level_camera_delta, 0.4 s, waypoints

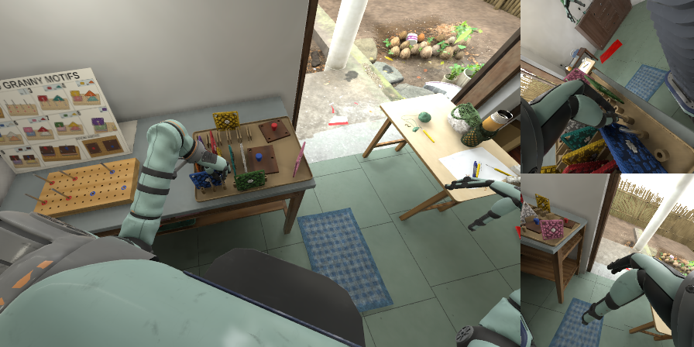R 449 442 176, -43 90 0, 0 0 100, 81, tips 13 -10 103, 18 89 104, 3 90 105. L -138 539 318, 0 100 0, -100 0 -1, 0, tips 13 -31 105, 14 -46 106, 6 -36 62. Base. Head 20 54. Camera 617, -2 85 52, 100 3 0

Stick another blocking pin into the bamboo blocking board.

R500500500t500500500i500500500 L500476500t501493498i501507498m500500495
